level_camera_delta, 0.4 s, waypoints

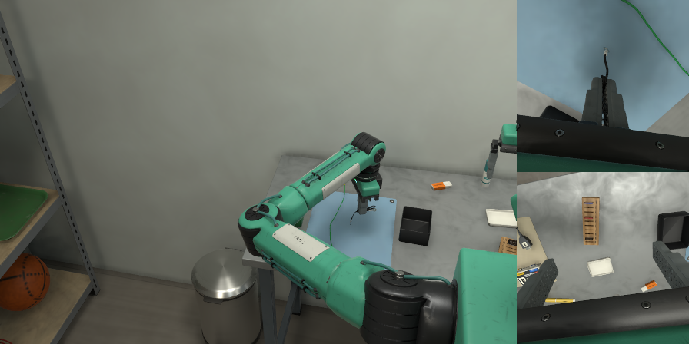R 549 782 961, 0 100 0, -97 0 26, 110. L 236 1021 1135, -1 100 1, -16 -1 99, 3. Camera 1093, -3 61 79, 100 6 0

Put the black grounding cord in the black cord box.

R500500500500500500500 L515432495499512500497
